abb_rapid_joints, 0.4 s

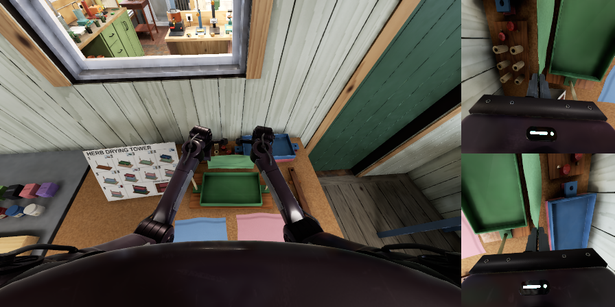R joints 18 -3 -19 83 30 -88 79, 567 -122 200, 21 0 -98, 98 0 21, 2. L joints 17 -1 -16 84 -1 -89 108, 567 112 201, 21 0 -98, -98 0 -21, 2. Torso joints 942. Base. Head 0 54. Camera 129 0 842, 58 0 -82, 0 -100 0
T_ROB_R: MoveAbsJ [17.6,-2.9,-19.2,82.6,30.3,-88.4,79.0], vmax, fine, tool0;
T_ROB_R: g_MoveTo 2.2;
T_ROB_L: MoveAbsJ [17.0,-1.2,-16.2,83.8,-1.4,-88.8,107.5], vmax, fine, tool0;
T_ROB_L: g_MoveTo 2.3;
Set_torso [941.7];
Set_base [0.0,0.0,0.0];
Set_head [-0.1,54.5];

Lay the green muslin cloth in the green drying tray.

T_ROB_R: MoveAbsJ [15.7,-3.6,-18.8,82.0,30.5,-85.4,79.0], vmax, fine, tool0;
T_ROB_R: g_MoveTo 5.0;
T_ROB_L: MoveAbsJ [15.4,-1.0,-16.0,83.4,-1.3,-86.6,107.1], vmax, fine, tool0;
T_ROB_L: g_MoveTo 5.4;
Set_base [0.0,0.1,0.0];
